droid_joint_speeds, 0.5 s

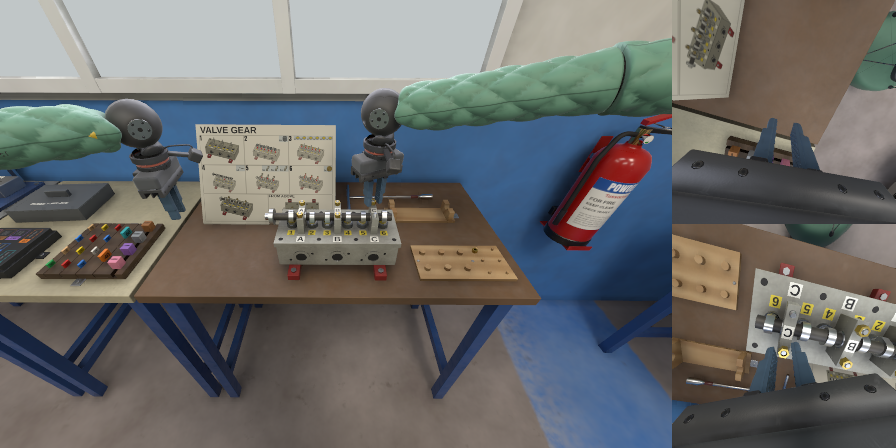R joints -66 142 69 114 104 -77 -135, 690 -92 164, 0 0 -100, -43 90 0, 21. L joints 117 68 -115 118 -82 85 -37, 657 389 152, 0 -1 -100, -100 -9 0, 21. Torso joints 562. Base. Head 0 39. Camera 147 3 532, 77 0 -64, 0 -100 0

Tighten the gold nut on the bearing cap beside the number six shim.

[0.00, 0.00, 0.00, 0.00, 0.00, 0.00, -0.05, 1.00, 0.00, 0.00, 0.00, 0.00, 0.00, 0.00, 0.00, 0.81, 0.000, 0.000, 0.000, 0.000, 0.00, 0.00]
